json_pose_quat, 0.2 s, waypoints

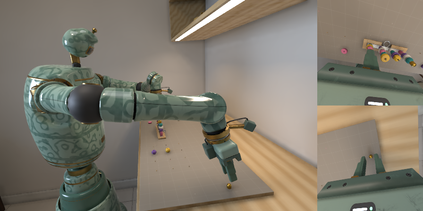R 643 -433 64, 28 1 -96, 5 -100 0, 25. L 463 86 91, 1 -1 -100, 5 -100 1, 0. Base. Camera 443 -843 391, 3 97 -25, 100 -5 -8
{"right": {"position": [0.643, -0.433, 0.064], "rotation": [0.003, -0.989, -0.025, -0.144], "gripper": 0.025}, "left": {"position": [0.463, 0.086, 0.091], "rotation": [0.003, 1.000, 0.023, 0.004], "gripper": 0.000}, "base": [0.000, 0.000, 0.000]}

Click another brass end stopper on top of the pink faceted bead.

{"right": {"position": [0.644, -0.433, 0.063], "rotation": [0.003, -0.989, -0.025, -0.143]}, "left": {"position": [0.463, 0.086, 0.078], "rotation": [0.002, 1.000, 0.023, 0.001]}}
